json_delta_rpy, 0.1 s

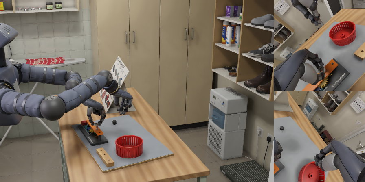R 618 -168 194, 1 0 -100, 87 50 1, 0, tips 14 40 124, 24 48 125, 6 50 124, -10 42 60, -22 40 55. L 498 -79 109, 2 -1 -100, -100 0 -2, 18, tips 15 -27 125, 24 -60 125, 6 -60 125, -10 -42 56, -22 -42 51. Base. Camera 399 -1708 828, 18 93 -32, 98 -19 -1

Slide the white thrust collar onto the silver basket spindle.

{"left": {"position": {"x": 0.1, "y": -0.1, "z": -4.6}, "grip": 0.03}}
